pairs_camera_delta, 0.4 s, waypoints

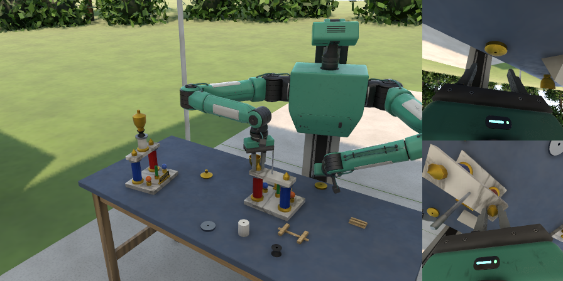R 188 101 1440, 3 91 42, -98 11 -17, 24. L 487 151 1580, 7 30 95, -100 0 7, 72. Base. Camera 869, -3 -91 -42

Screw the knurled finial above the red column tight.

R: position x=-1 y=+0 z=+0 rotation rx=+0.0 ry=+0.1 rz=+0.0 grip=+15 | L: position x=+0 y=+0 z=+0 | base forward=+0 left=+0 turn_left=+0.0
